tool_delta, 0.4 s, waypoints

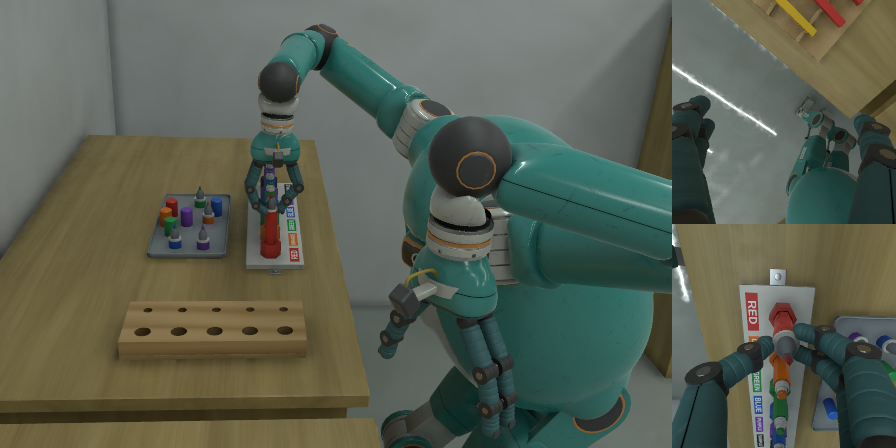R -91 539 1287, -3 100 -1, -98 -4 -18, 15, tips 0 -17 145, 12 16 146, -12 14 146. L 128 439 618, 0 100 0, -65 0 76, 126, tips 0 75 145, 12 -74 147, -12 -74 147. Base. Camera 653, 2 40 91, 100 -5 0

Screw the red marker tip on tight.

R502501499500496608486t500514494i500490497m500490497 L501500500500500501500 B500500500
